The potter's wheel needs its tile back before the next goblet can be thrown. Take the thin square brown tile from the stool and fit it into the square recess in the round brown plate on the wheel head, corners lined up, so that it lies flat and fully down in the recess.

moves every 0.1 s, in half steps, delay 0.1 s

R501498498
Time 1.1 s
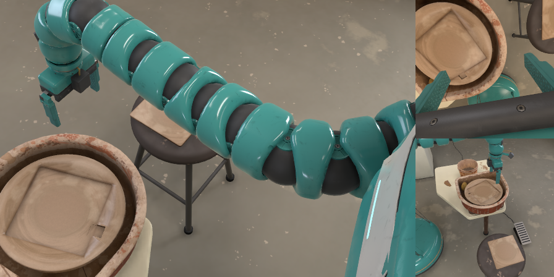C556 R445723417500600500558500582110e488650384

hold
Re502514507
Re507526511
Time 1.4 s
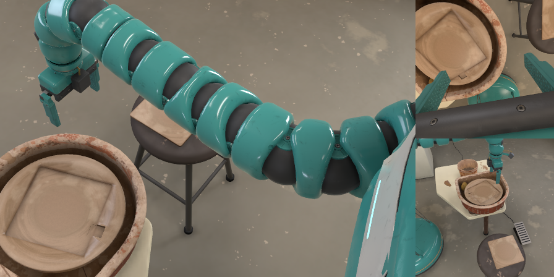C556 R444723417500600500558500582110e488651384

Re508526512
Re507520511
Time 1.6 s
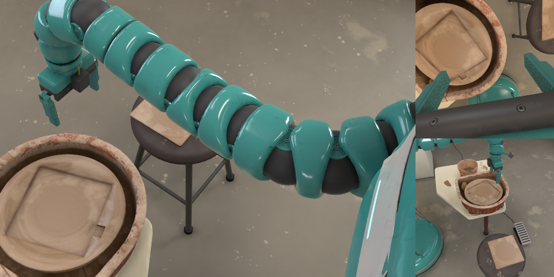C556 R444722417500600500557500582110e489654385

R504502501499502502460e511520514
R514512514498512509460e532530521
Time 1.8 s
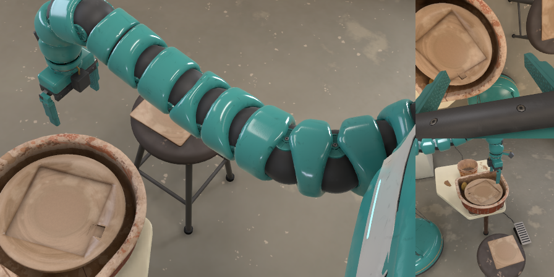C556 R444723417500600500558500582100e490657386

R527520533497522516460
R537526540496528520470
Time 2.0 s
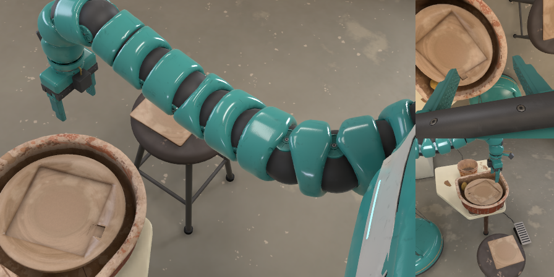C556 R446724419496600499562503578070e496660389

R537524543497530523500
R535524546497530523500e577536535
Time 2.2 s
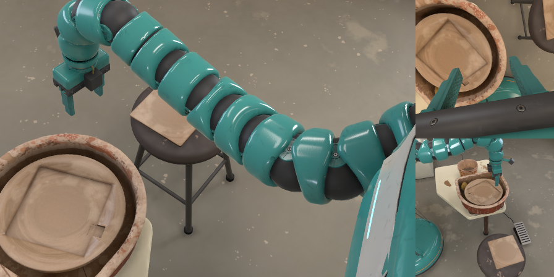C556 R450727424488599498569509571070e504664392

R535522546497530523500e584546548
R538524549497530523500e595554557
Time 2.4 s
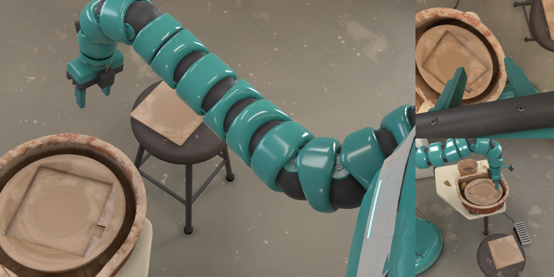C556 R454730429480598499576516563040e513668397

R535522546497530523500e597556558
R537526543495530522500e594558559
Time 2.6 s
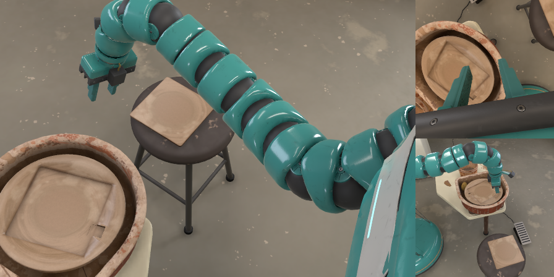C556 R457732435472596501581523554040e523674403

R535526542495530522500e589558552
R536524545495530525500e588556544
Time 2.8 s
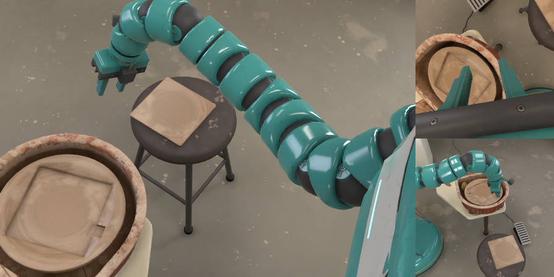C556 R461735439465594503584530545040e532680409

R537526546495530525500
R535522549495530525500
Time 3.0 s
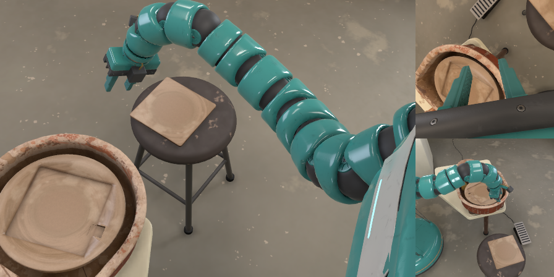C556 R465738444458591505586538535040e541685412

R539524550497530523500
R538522552497530523500
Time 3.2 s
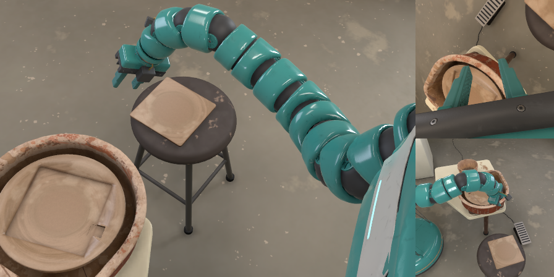C556 R469741449452587509586545524040e548688413

R536520550497530523500
R538522549497530523500
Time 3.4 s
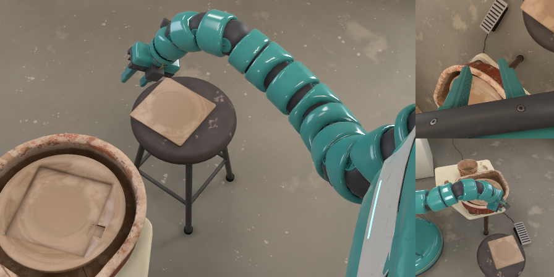C556 R473743455446583513584552514040e554691414

R538522549498532524500
R539522550498532524500
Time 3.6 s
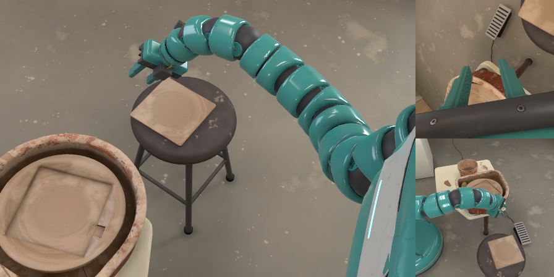C556 R477746460441579518581559504040e560695414

R539522550498530522500
R538522552498530522500
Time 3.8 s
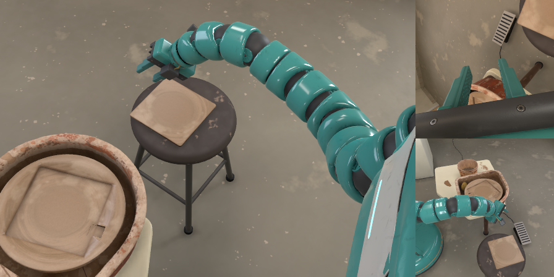C556 R481748466437574524575566494040e565698414

R538522552498532524500
R541522551498532524500
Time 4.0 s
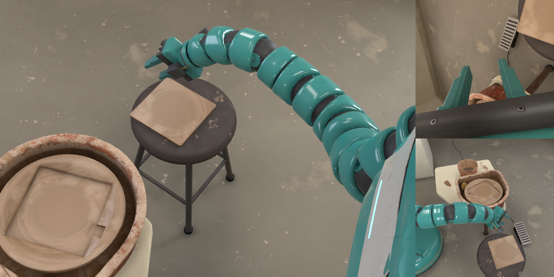C556 R485751471435570530569571486040e568702413

R541520551499530523500
R537520546498528522500
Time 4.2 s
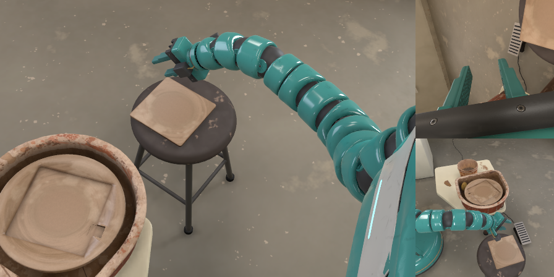C556 R489753477433564536560576477040e571706413

R535518542498526519500
R523512526501518511500
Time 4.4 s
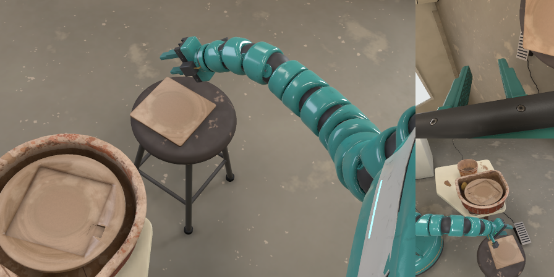C556 R493756481432560542552580470040e573709412

hold
hold
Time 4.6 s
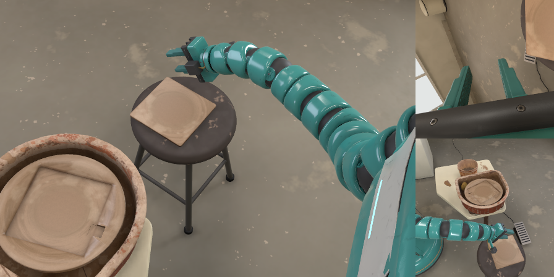C556 R495757484432557546548582468040e573710411

R498496499500500500500
hold
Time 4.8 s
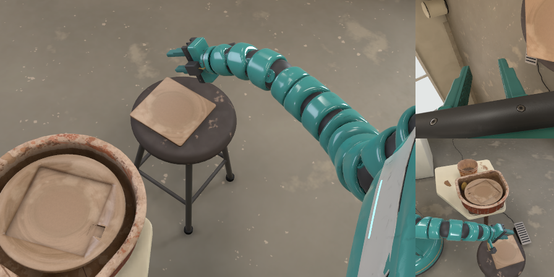C556 R495757484432557546548582468040e573710411

R500498500
hold
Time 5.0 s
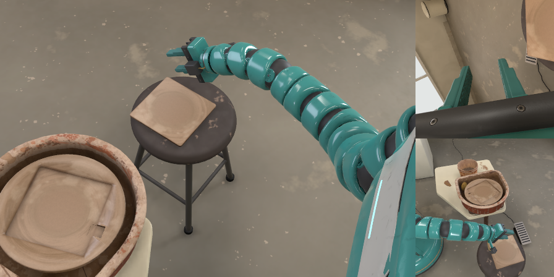C556 R495757484432557546548582468040e573710411

hold
R500500497
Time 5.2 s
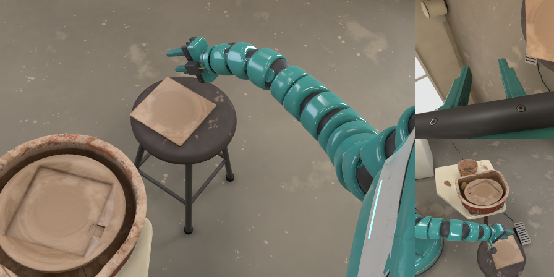C556 R495757484432557546548582468040e573710411

R500508497e497516497
R501520498e498528499
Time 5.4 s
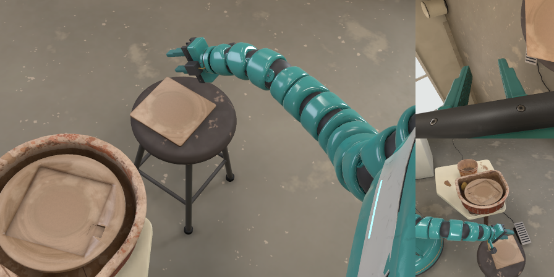C556 R495758484432557546548582468040e573711411

R501532498e501542498
R500542497e495546496
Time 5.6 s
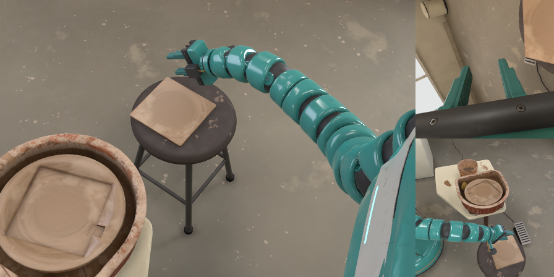C556 R495762484432558546548582468040e573715411

R498542499e494540501
R498544496e497540500
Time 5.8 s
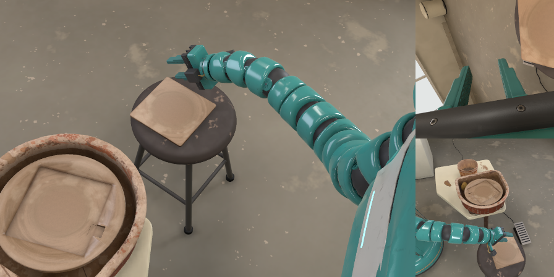C556 R494767484432557546548582468040e572720411

R501536498e502540501
R500534497e500538500
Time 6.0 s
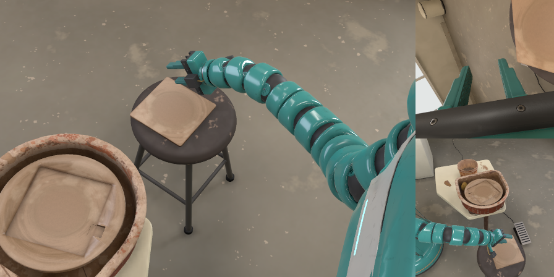C556 R495771484432557546548582468040e572724411

R501532498e499534502
R501534498e500536503
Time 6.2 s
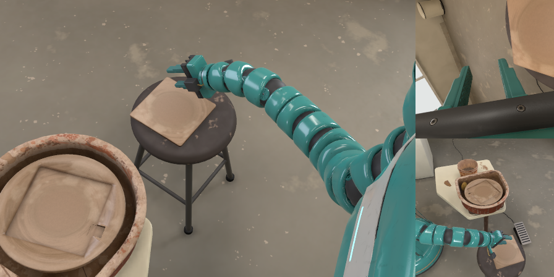C556 R495775484432557546548582468040e572727411

R501542498e499546502
R500542500e497548500
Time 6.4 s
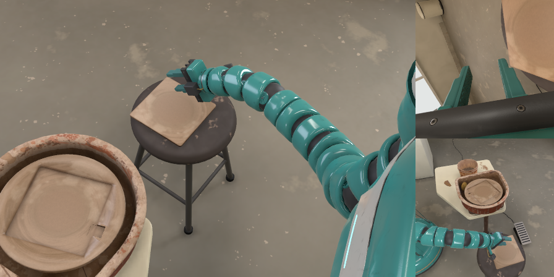C556 R495780484432557546548582468040e572732411

R498544499e497548500
R500540497e498546499
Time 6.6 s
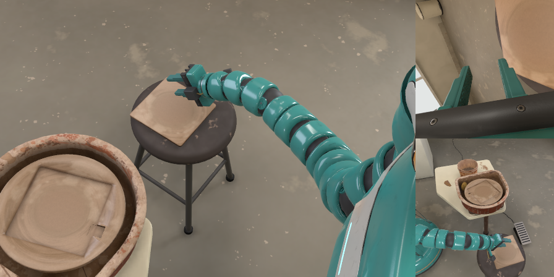C556 R495785484432557546548582468040e572737411

R501540498e498544499
R501532498e500536500
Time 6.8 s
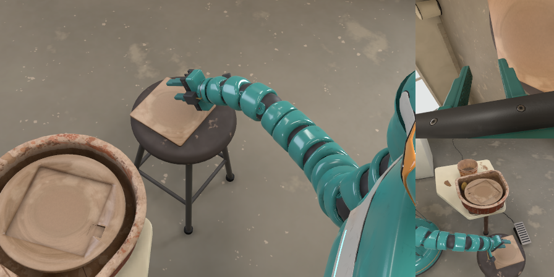C556 R495789484432557546548582468040e572742411

R498528499e499532502
R500530497e500532503
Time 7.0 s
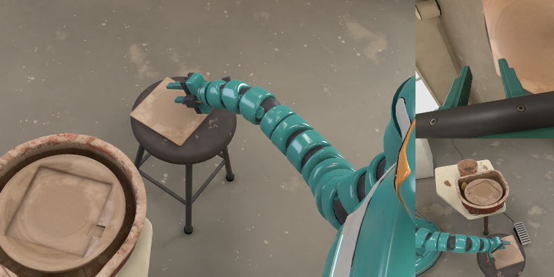C556 R495792484432557546548582468040e572745411

R501534498e502538501
R501532498e502538501
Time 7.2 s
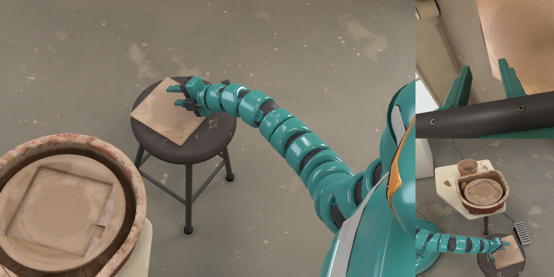C556 R495796484432558546548582468040e572749411

R500520500e503530503
R500510497e502518501
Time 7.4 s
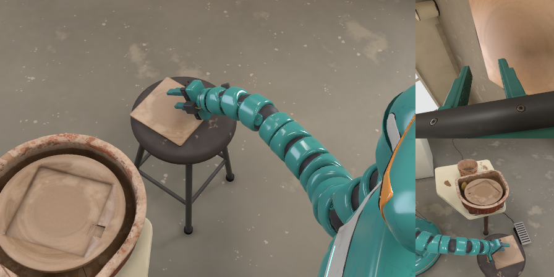C556 R495799484432557546548582468040e572752411

hold
hold
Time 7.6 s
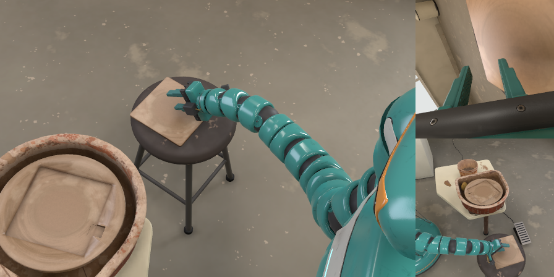C556 R495799484432557546548582468040e573753411

hold
hold
hold
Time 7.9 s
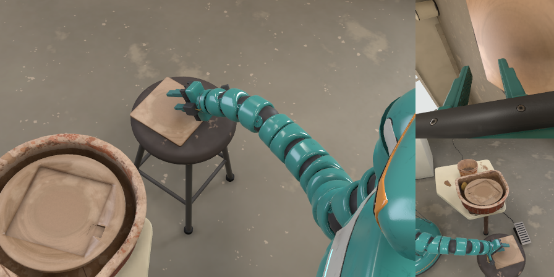C556 R495799484432557546548582468040e573753411

R499516502
R497530503
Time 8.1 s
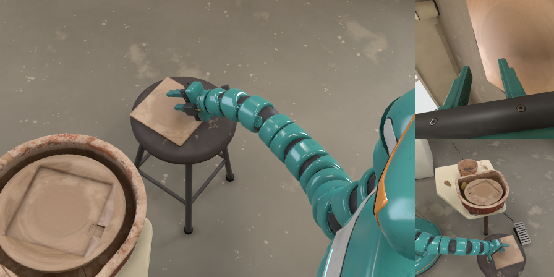C556 R495801484432557546548582468040e572753411

R499530502500502500500
R501520498
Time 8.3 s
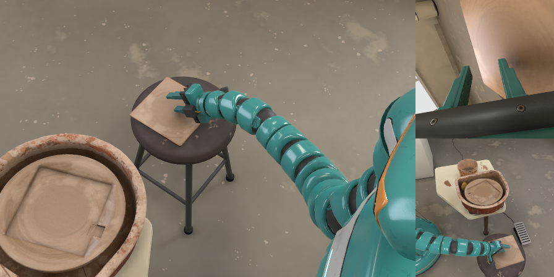C556 R494804484432557546547582467040e570755411

R511508493
R520506485
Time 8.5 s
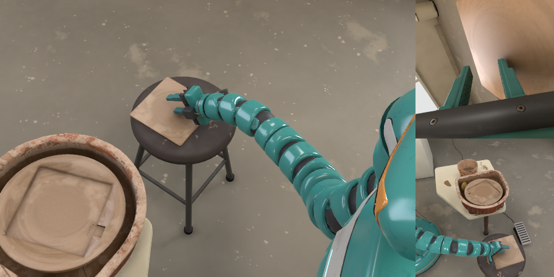C556 R495805484432557546547582468038e571756410

R533504475
R544504469
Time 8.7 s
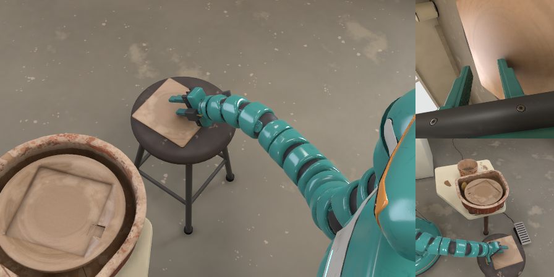C556 R498805482432557547547582468039e575756409

R553506463
R556504460
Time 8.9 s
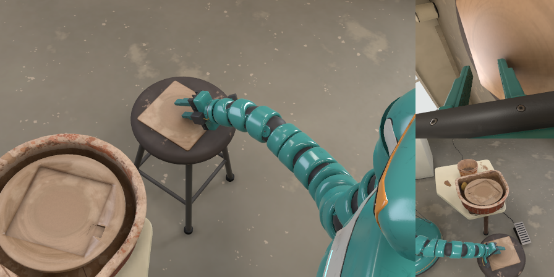C556 R503805478432557547547582468039e582757406

R557506462
R554506459
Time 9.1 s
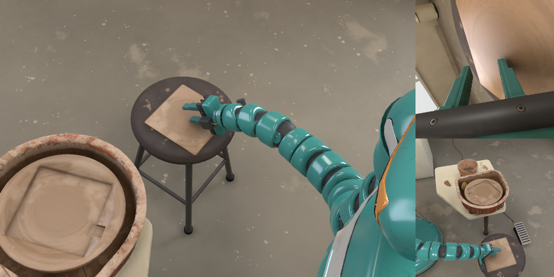C556 R509805475432557547547582468039e590757404

R553506461
R549506462
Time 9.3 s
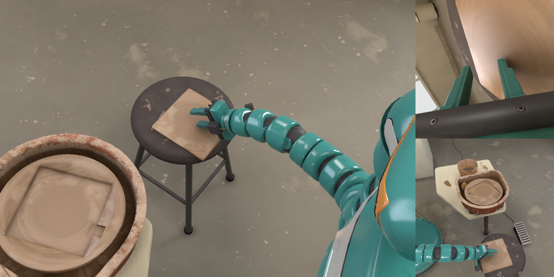C556 R515805471432557547547582468039e596756401

R538506472e544492484
R526506480
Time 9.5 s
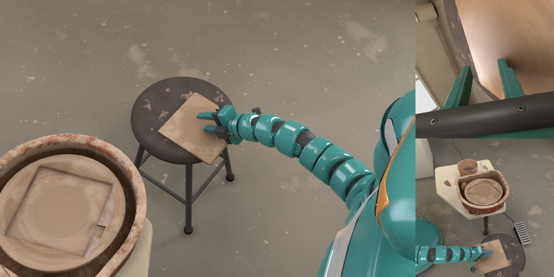C556 R519805468432557547547582468037e601756399

R513504487
hold
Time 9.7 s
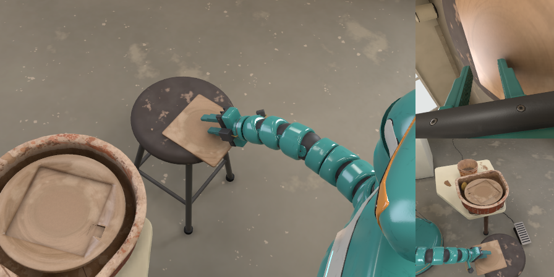C556 R521805467432557547547582468038e603755399

R501506496
hold
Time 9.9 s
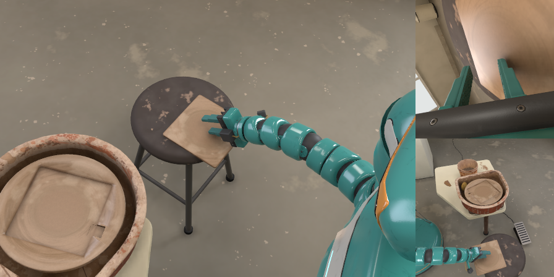C556 R521805467432557547547582468038e603755399

hold
R508486491503500503500
R515470481508498509500
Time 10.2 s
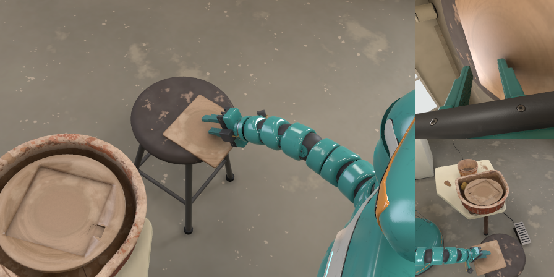C556 R521805467432557547547582468039e604755398

R525472466512498517500
R537488455515500523500
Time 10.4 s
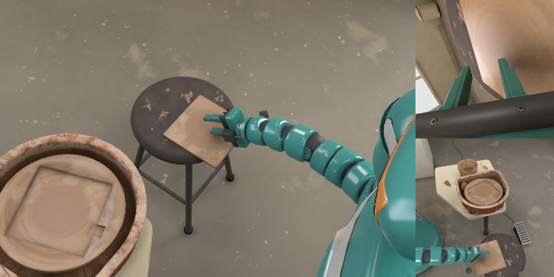C556 R523801465430552548543585471040e609755394

R542496452517500524500
R542500449517500524500e518574393
